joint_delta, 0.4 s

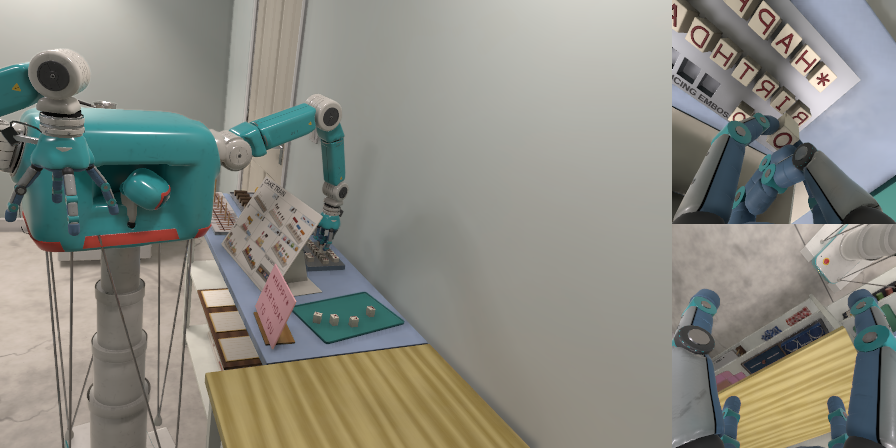R joints 92 52 -50 93 104 -116 -24, 442 -197 442, 0 0 -100, 0 100 0, 126, tips 0 -73 123, 72 0 123, 0 72 123, -72 0 123. L joints 0 118 -96 98 11 21 -29, -19 688 79, -3 -3 -100, 27 96 -4, 0, tips 0 -24 80, 15 0 125, 0 5 97, -12 0 123. Torso joints 536. Base. Camera 1288 -327 759, -73 59 -34, 58 80 15

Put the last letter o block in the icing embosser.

L566447244489935560049500t500500505i490500495m500507489r511500495 B500500500
